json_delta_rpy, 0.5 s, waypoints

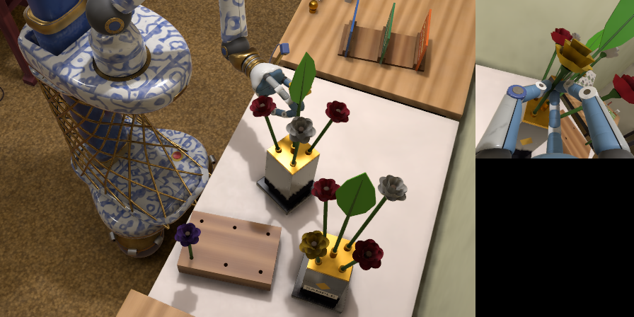R 569 65 269, 93 -36 5, -36 -92 12, 6, tips 0 -14 147, 8 4 146, -9 5 146. Base. Camera 901 -631 1239, -31 44 -84, 82 58 0

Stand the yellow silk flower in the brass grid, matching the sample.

{"arm": {"position": {"x": 3.2, "y": -7.1, "z": -30.2}, "rotation": {"roll": 0.8, "pitch": 0.6, "yaw": 0.0}, "grip": 0.00, "thumb": {"thumb_x": 0.0, "thumb_y": 6.7, "thumb_z": -3.3}, "index": {"index_x": -1.5, "index_y": -5.3, "index_z": -2.0}, "middle": {"middle_x": 1.4, "middle_y": -4.4, "middle_z": -2.0}}}
